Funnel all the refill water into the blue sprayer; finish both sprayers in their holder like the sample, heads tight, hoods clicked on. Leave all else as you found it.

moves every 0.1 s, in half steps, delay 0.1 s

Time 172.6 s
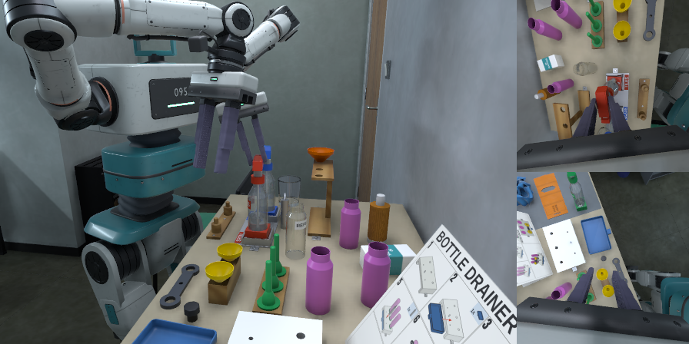C516 R474546409483596479423500563044e419482388 L498563484526597498404526506027e517470545

L498498500
hold
hold
hold
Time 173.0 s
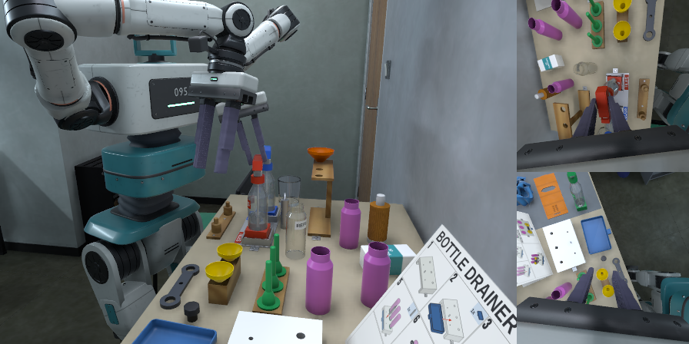C516 R474546409483596479423500563044e419482388 L497563484526597498404526506027e517470545

hold
hold
hold
hold
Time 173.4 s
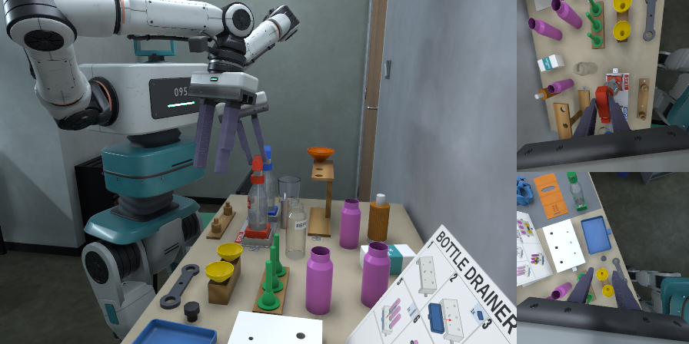C516 R474546409483596479423500563044e419482388 L497563484526597498404526506027e517470545

hold
hold
hold
hold
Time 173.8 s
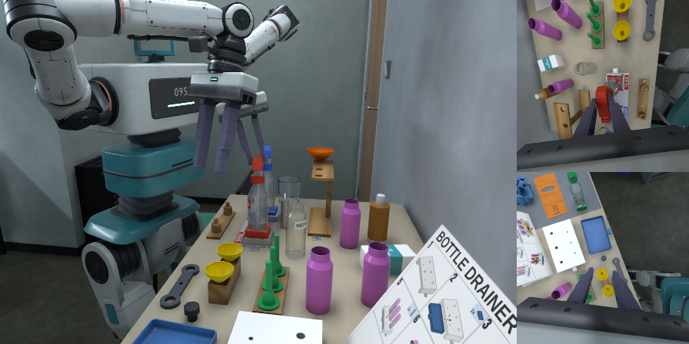C516 R474546409483596479423500563044e419482388 L497563484526597498404526506027e517470545

L500504500
L500510500
L500512500
L500510500
